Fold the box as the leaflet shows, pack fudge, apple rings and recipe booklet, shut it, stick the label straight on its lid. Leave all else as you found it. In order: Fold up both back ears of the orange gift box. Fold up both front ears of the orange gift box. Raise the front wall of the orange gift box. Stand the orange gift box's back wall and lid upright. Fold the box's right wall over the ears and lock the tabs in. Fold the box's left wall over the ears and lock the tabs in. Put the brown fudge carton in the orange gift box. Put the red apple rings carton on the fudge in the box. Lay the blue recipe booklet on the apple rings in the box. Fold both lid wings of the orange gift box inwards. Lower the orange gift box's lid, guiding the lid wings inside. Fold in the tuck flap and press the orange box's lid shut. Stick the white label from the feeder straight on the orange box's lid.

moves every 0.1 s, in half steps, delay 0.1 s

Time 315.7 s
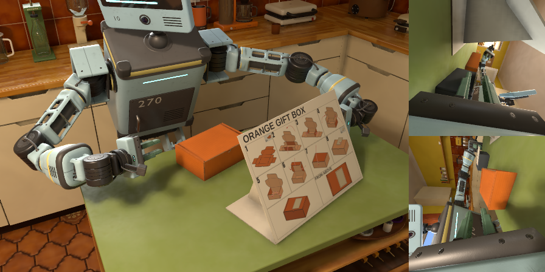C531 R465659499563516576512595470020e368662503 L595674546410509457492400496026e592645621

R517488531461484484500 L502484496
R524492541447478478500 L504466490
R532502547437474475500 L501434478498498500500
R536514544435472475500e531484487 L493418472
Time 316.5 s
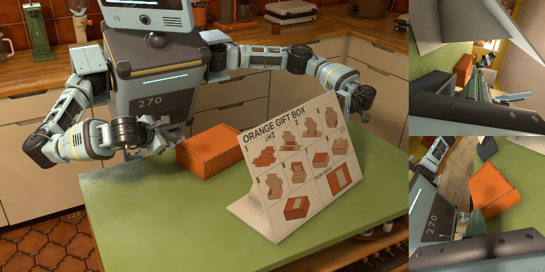C531 R475660514550554568551545427000e378657498 L589658541412510454490401496000e593638628

R530520535449478480500 L400494495498488492500
R525516527457482484500 L392494495498488492500
R517510517471490489500 L390496495498488492500
R506506508488496495500 L386496495498486492500
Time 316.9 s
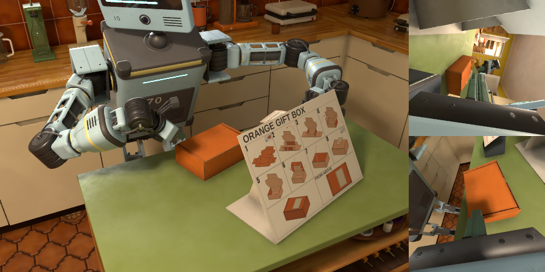C531 R482664521550569553566509426000e383657497 L567656539417514447485401497000e592636642

L386496495500486492500
R500500500500500500500 L386496495500486492500
Re500502500 L386496493498488492500e500492500
L391500489498490492500e505490480
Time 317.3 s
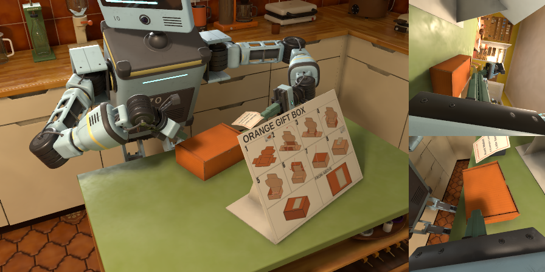C531 R482665522550571550568503427000e384657497 L542655538424519438479402496000e591636649

Re498494498 L399504481498490494500e508490458
L427508475
L457508476
L483508485
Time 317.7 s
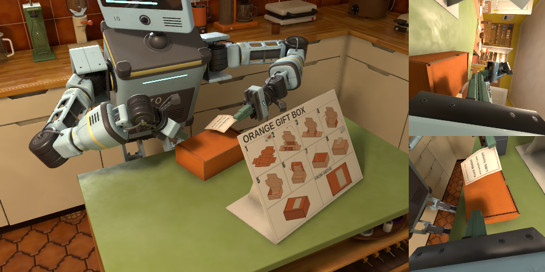C531 R483665522550571550568503427000e383656497 L521655535429521433475403497000e593634641

hold
L500500500
hold
L500500500
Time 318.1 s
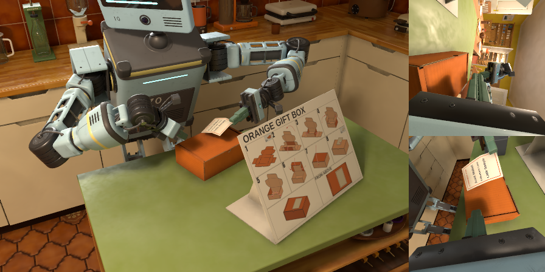C531 R483665522550571550568503427000e383656497 L519656533429520433476403496000e593634638

hold
hold
R498500502
hold
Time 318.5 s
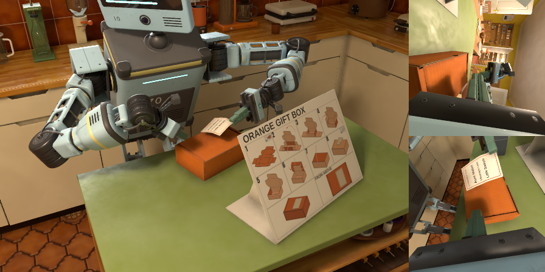C531 R483665522550571550568503427000e383656497 L519656533429520433476403496000e593634638

hold
hold
R506502508 L502516500
R515504521 L504530500
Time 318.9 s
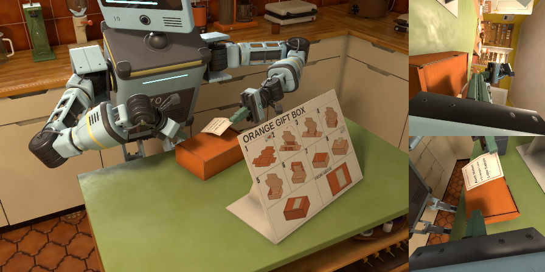C531 R482665522550571550568503427000e383656497 L519656533429520433475403497000e593634638

R530508539 L506532498
R540510552 L504528498
R541510554 L504524500
R536508548 L504522500500500498500
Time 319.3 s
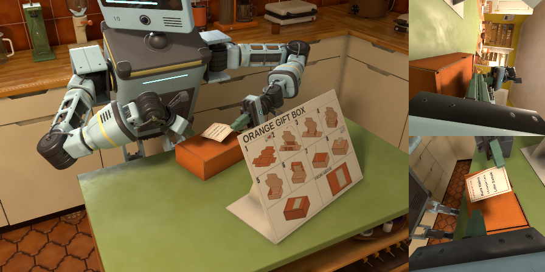C531 R489666531550571550568503427000e389657497 L520663532429520433476403497000e593637637

R538512542 L504520498
R544516540 L502516498
R542526536 L502510500
R535530530e532510506
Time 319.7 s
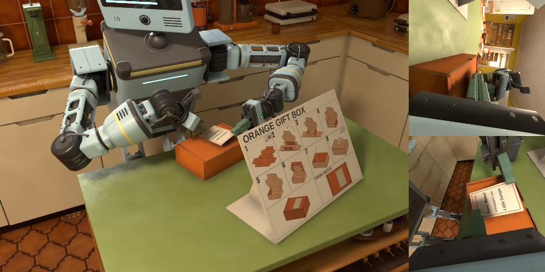C531 R498670541550571550568503427000e399659497 L521667532429521433475403497000e593639637

R521530519
R508522508
R502514502
hold
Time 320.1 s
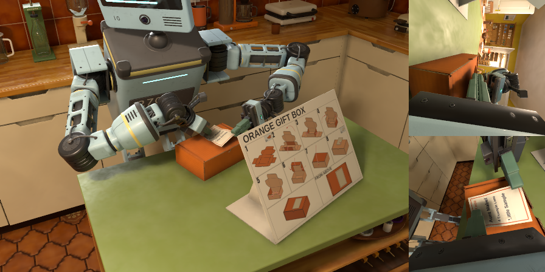C531 R502674544551570550568502427000e403661498 L521667532429521433475403497000e593639637

hold
L500500498500500500514
L500500498
hold
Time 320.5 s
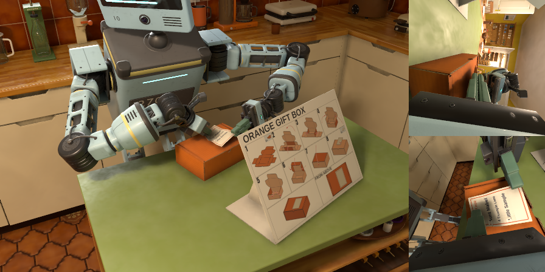C531 R502674544551570550568502427000e403661498 L521667532429521433475403497001e593639637

hold
L504502492
L515500481
L527500471
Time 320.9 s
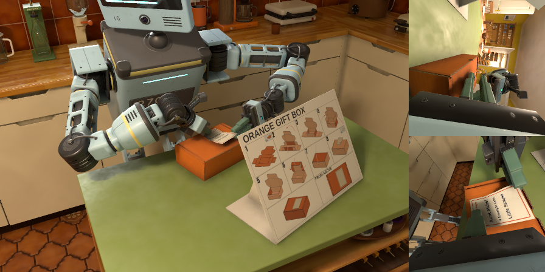C531 R502674544551570550568502427000e403661498 L521667531429521433475403497014e593640637

L532500464
R502510496 L528510465508504502500
R506506490 L517524475522508501500
R513504481 L503532488528510499500
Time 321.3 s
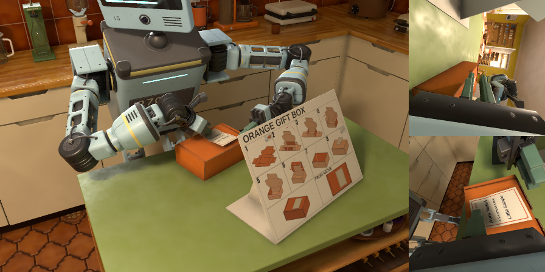C531 R503674544551570550568502427000e404661498 L527668524427523436475403493014e593640632

R521504473 L494532498522508497500
R526504467 L494524504514506499500
R530504465
R532506462
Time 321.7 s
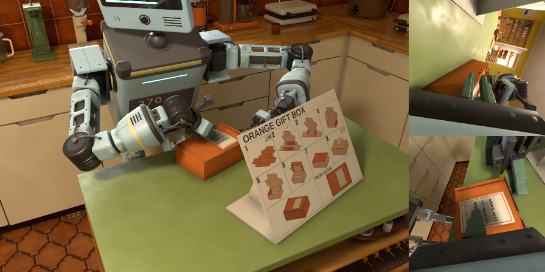C531 R508674538551570550568503427000e407661498 L527674524424533444474406480014e593637625

R532506462
R530504463
R528504467
R523504473500500500500
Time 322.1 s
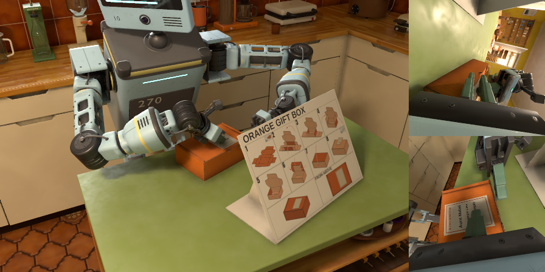C531 R514674530550571550568503427000e412660499 L527674524424533444474406480014e593637625

R513504483
R506502490
hold
hold
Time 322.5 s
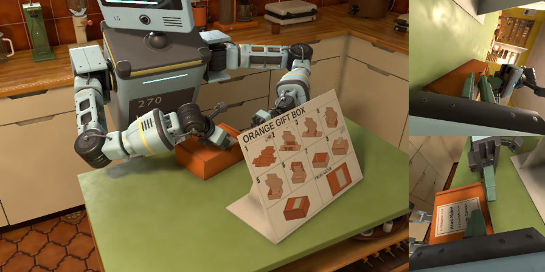C531 R517675527550570550568503427000e415659500 L527674524424533444474406480014e593637625

hold
R492496506
R485490515e486492493
R468488534e472494491
R450492554
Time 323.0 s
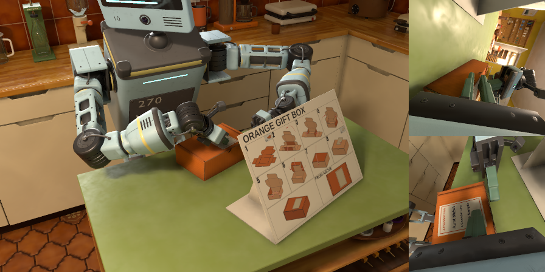C531 R516674529550570550568503427000e414659499 L527674524424533444474406480014e593637625

R447496561 L498500500
R454504552
R473512531
R492514508
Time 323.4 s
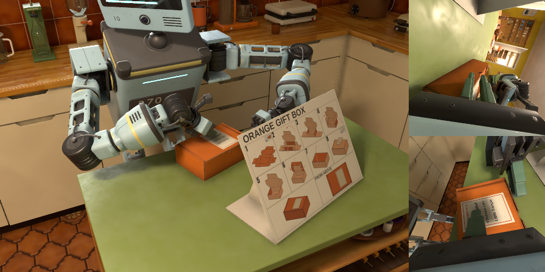C531 R506673539551570550568503427000e406660498 L527674524424533444474406480014e593637625

R510510490
R519510477500500502500
R525510471
R530510467
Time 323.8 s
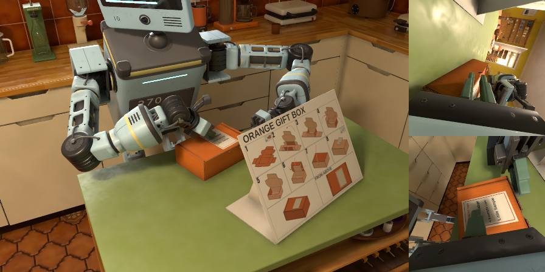C531 R506674539551570550568503427000e406661498 L527674524424533444474406480014e593637625

R532510462
R532512460
R528512463
R526510467
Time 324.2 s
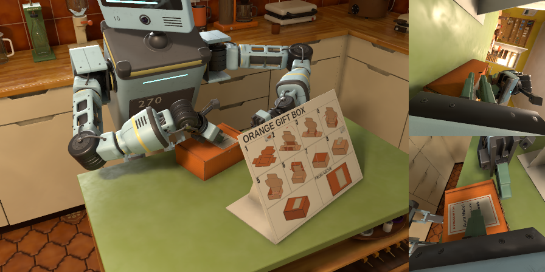C531 R513674532551570550568503427000e411660499 L527674524424533444474406480014e593637625

R519510479
R511510487e508494500
Re502494498
hold
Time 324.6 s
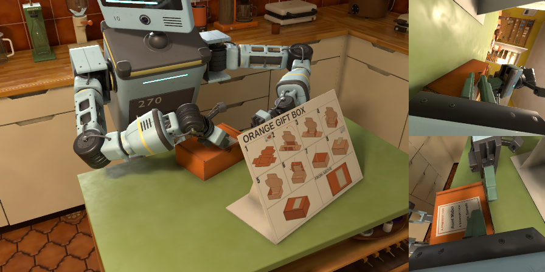C531 R517675527551570550568503427000e415659499 L527674524424533444474406480014e593637625

hold
R502494498500500502535 L504488496500500500521
R498476498 L508474496
R486444497 L516456503
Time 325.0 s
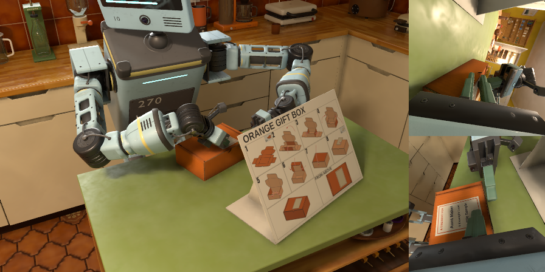C531 R517674527550570550568503427000e415658499 L527673524424533444474406480019e593637625

R466426494 L527440515
R435438485 L535436528
R411460480e421484484 L536442534
R401474477 L527458529
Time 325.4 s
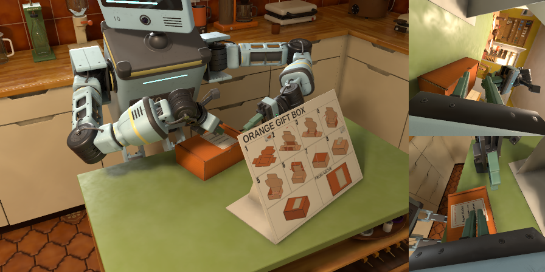C531 R509661525551571550568503426012e410653497 L533662527424533444473406480035e593633632

R399474475 L517474517
R401476477500498500500 L508488508
R409478478
R431484483
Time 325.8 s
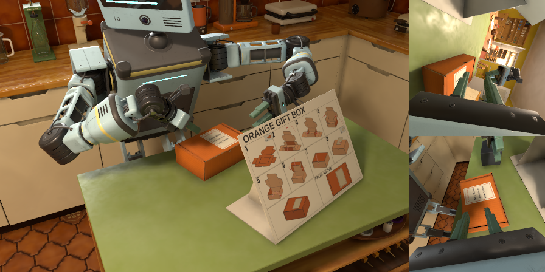C531 R488655520551570550568503426035e390652495 L537655531424533444473406480035e593632638

R455490490
R480494497
hold
R500500500
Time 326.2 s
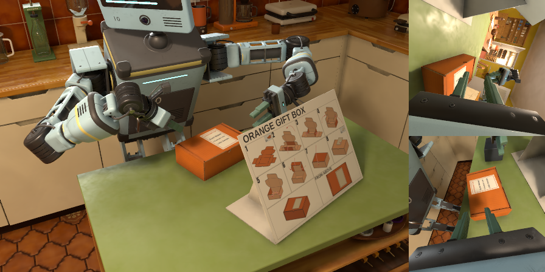C531 R477653517551570550568503427035e381651496 L537655531424533444473406480035e593632638

hold
hold
hold
hold
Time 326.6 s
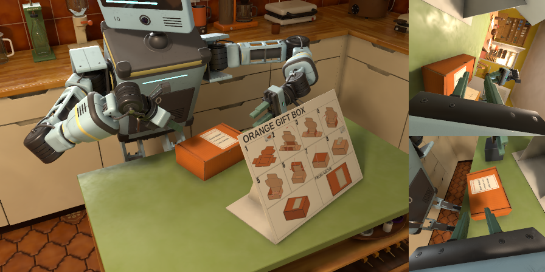C531 R477653517550570550568503427035e381651496 L537655531424533444473406480035e593632638

hold
hold
hold
hold
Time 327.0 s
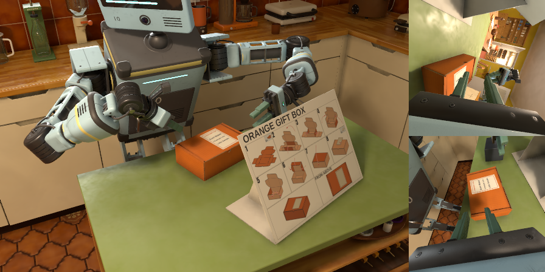C531 R477653517550570550568503427035e381651496 L537655531424533444473406480035e593632638

done
